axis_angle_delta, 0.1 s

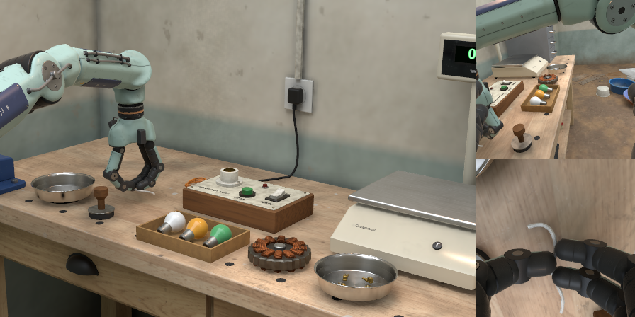R 779 -5 34, 2 -1 -100, 97 -24 3, 0, tips 0 -11 158, 15 8 160, -15 8 159. L 515 139 248, 19 -98 -7, -98 -19 -3, 152, tips 0 92 177, 15 -91 178, -15 -91 178. Camera -505 -1261 624, 77 57 -28, 60 -80 1

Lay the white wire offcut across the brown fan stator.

right position: 0.0 0.0 0.0; rotation: -0.44 0.88 -0.18 0.1; gripper: 0.1; thumb: 0.0 0.4 -0.2; index: 0.0 -0.3 -0.1; middle: 0.0 -0.4 -0.2
left position: 0.0 0.0 0.0
